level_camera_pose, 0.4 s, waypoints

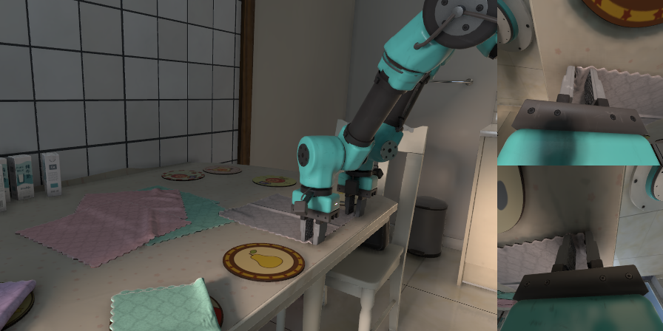R 307 326 998, -1 100 0, 78 0 -62, 20. L 157 326 802, 0 100 0, -79 0 62, 20. Camera 340, 1 20 98, 100 -3 0
R577582500499600500578500438020 L539582450500600500421500562020

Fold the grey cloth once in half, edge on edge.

R575582501500600500578500438005 L538582452500600500421500562005
